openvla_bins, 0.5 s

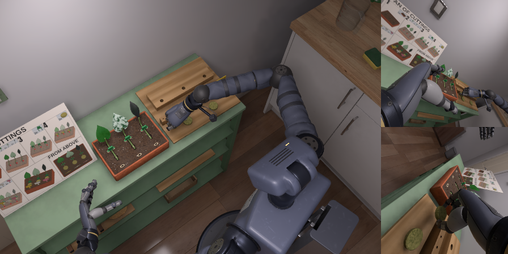R -75 -14 1611, -30 20 93, -70 62 -35, 23, tips 15 20 124, 15 71 125, 6 44 63, -10 41 57, -22 41 52. L -286 224 1267, 61 -58 54, 79 52 -33, 96, tips 15 12 123, 21 -106 124, 4 -106 125, -13 -107 122, -28 -104 102. Base. Camera 1480, 2 -47 -88

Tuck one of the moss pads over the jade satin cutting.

70 165 82 128 127 126 21 128 128 128 128 128 128 128 128 128 127 129 127 128 129 128 128 128 128 128 128 128 255 128 128 128 128 128 128 128 128 128 128 128 128 128 128 128 128 128 128
